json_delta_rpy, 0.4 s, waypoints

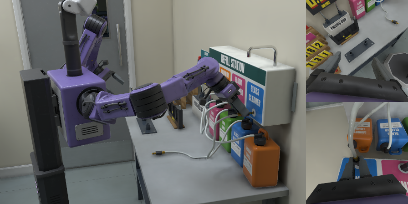R 558 -439 292, 54 -34 -77, 26 94 -23, 18. L 355 377 229, 59 -46 -66, -79 -49 -37, 94. Base. Camera -217 -1312 716, 40 86 -31, 90 -44 -5

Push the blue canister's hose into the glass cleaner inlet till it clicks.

{"right": {"position": {"x": 20.9, "y": -5.8, "z": 1.2}, "rotation": {"roll": 0.1, "pitch": -0.1, "yaw": 0.1}, "grip": 0.00}, "left": {"position": {"x": -0.2, "y": 0.2, "z": 0.0}}}
